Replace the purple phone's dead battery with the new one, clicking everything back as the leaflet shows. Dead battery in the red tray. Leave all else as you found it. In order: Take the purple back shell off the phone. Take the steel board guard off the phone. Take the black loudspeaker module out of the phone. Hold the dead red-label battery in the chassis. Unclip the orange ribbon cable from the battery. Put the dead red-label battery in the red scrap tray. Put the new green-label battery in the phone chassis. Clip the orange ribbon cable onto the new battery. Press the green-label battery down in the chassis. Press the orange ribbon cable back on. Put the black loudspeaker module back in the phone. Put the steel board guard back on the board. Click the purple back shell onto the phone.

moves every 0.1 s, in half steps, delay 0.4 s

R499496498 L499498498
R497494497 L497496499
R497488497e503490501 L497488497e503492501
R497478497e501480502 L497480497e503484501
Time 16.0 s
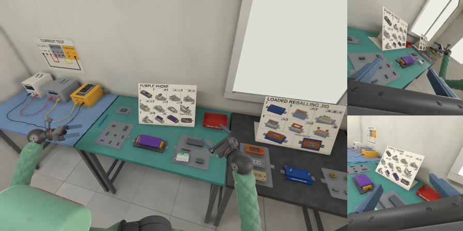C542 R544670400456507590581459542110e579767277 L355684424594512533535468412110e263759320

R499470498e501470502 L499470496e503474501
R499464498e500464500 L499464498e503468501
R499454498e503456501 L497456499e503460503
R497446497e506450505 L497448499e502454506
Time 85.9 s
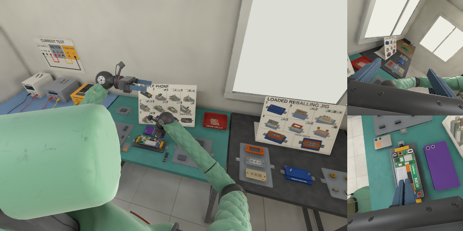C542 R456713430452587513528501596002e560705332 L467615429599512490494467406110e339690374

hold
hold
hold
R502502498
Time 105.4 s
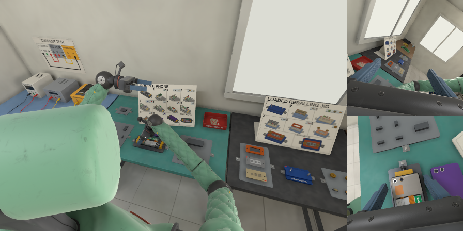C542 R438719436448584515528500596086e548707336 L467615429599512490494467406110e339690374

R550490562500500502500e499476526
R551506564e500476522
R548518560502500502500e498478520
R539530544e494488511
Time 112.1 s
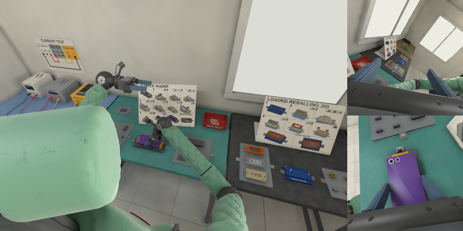C542 R451721432446583516528500596074e558709329 L467615429599512490494467406110e340690374

hold
hold
hold
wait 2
R501496496500500500515
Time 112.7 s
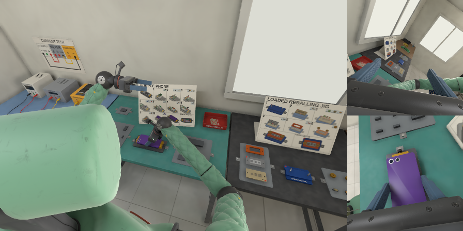C542 R451721432446583516528500596074e558709329 L467615429599512490494467406110e339690374

hold
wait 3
R502492500
R502484498
R501470496500500498500
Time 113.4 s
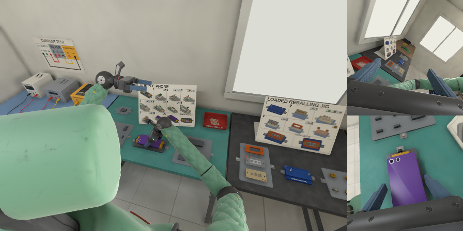C542 R451721432446583516528500596089e558709329 L467615428599512490494467406110e339690374

R501454492
R501434486
R502418478e501484518
R502414468
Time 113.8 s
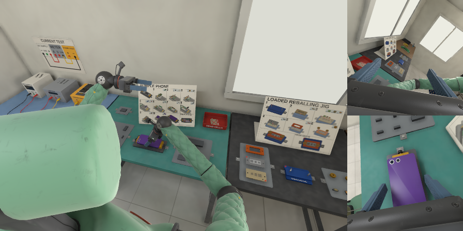C542 R451718432447583516528500596089e559708330 L467615429599512490494467406110e339690374

R500420457
R500430453
R500444457
R500462465
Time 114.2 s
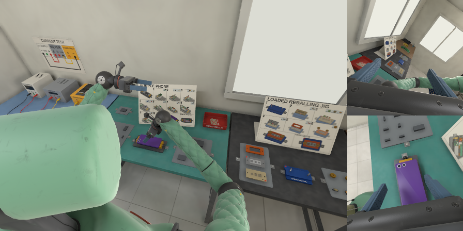C542 R451703428447583516528500596089e560705333 L467615429599512490494467406110e339690374

R501472472
R501484482e494504499
R502492490
hold
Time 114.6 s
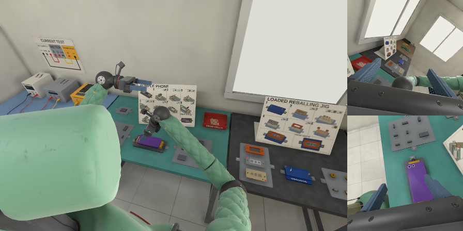C542 R451691419447583516528500596089e562703335 L467615428599512490494467406110e339690374

hold
hold
hold
hold
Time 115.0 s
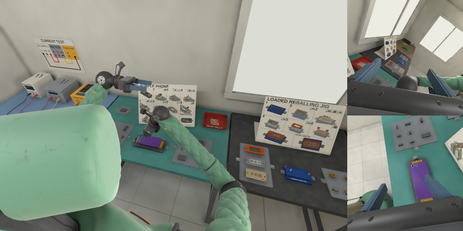C542 R451689417447583516528500596089e562703334 L467615429599512490494467406110e339690374

hold
hold
hold
hold
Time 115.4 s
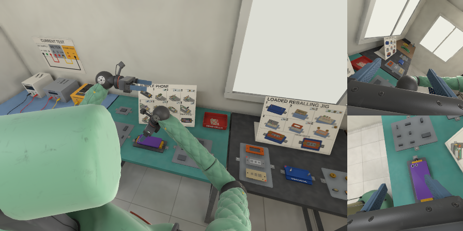C542 R451689417447583516528500596089e562703334 L467615429599512490494467406110e339690374

hold
hold
hold
hold
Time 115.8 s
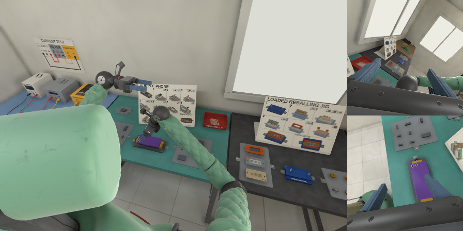C542 R451689417447583516528500596089e562703334 L467615429599512490494467406110e339690374

done
